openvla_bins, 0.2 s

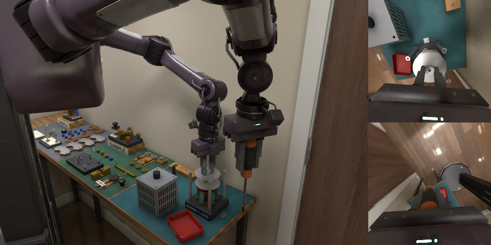R 148 97 623, 1 93 36, -94 13 -31, 29. L 83 168 937, 1 94 35, 87 -19 46, 21. Base. Camera 647, -1 -93 -36

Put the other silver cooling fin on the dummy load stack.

128 128 128 128 128 128 1 128 130 129 128 128 128 1 128 128 128
